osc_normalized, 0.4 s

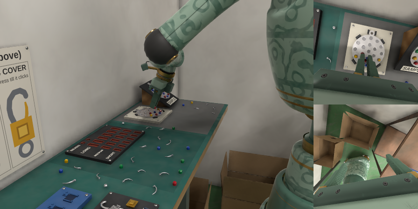R 479 -267 153, 0 0 -100, 0 -100 0, 110. L 418 425 54, 23 29 -93, 79 -61 0, 8. Base. Camera -585 639 392, 93 -21 -31, -22 -97 -1

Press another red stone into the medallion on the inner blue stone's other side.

[0.000, 0.000, 0.000, 0.000, 0.000, 0.000, -1.00, 0.177, -0.029, -0.046, -0.011, 0.001, 0.045, 1.00, 0.000, 0.000, 0.000]
